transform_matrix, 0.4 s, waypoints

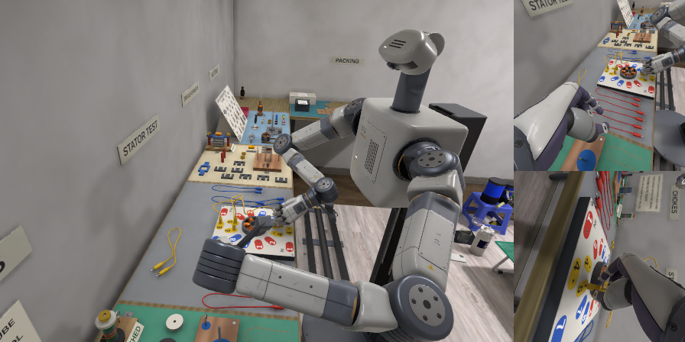R 380 -85 53, 58 -49 -65, 64 77 0, 0, tips 14 38 124, 16 58 125, 7 44 70, -9 40 62, -21 39 56. L 527 294 228, -43 -25 -87, -50 86 0, 8, tips 15 -30 125, 15 -63 125, 6 -43 74, -10 -40 66, -22 -39 60. Base. Camera 550 777 744, -9 -87 -48, -100 9 3
right matrix: -0.495 0.644 0.584 0.380 0.416 0.765 -0.491 -0.085 -0.763 0.000 -0.646 0.053; gripper: 0.000; thumb: 0.014 0.038 0.124; index: 0.016 0.058 0.125; middle: 0.007 0.044 0.070; ring: -0.009 0.040 0.062; little: -0.021 0.039 0.056
left matrix: -0.749 -0.505 -0.429 0.527 -0.437 0.863 -0.254 0.294 0.499 -0.003 -0.867 0.228; gripper: 0.008; thumb: 0.015 -0.030 0.125; index: 0.015 -0.063 0.125; middle: 0.006 -0.043 0.074; ring: -0.010 -0.040 0.066; little: -0.022 -0.039 0.060
base: 0.000 0.000 0.000

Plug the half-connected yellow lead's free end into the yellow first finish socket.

right matrix: -0.517 0.643 0.565 0.377 0.417 0.766 -0.490 -0.088 -0.748 -0.018 -0.664 0.036; thumb: 0.020 0.074 0.103; index: 0.024 0.021 0.103; middle: 0.007 0.044 0.066; ring: -0.009 0.040 0.058; little: -0.021 0.039 0.053
left matrix: -0.749 -0.505 -0.430 0.527 -0.437 0.863 -0.254 0.294 0.499 -0.002 -0.867 0.227; index: 0.015 -0.064 0.126; middle: 0.006 -0.043 0.075; ring: -0.010 -0.041 0.066; little: -0.021 -0.039 0.060
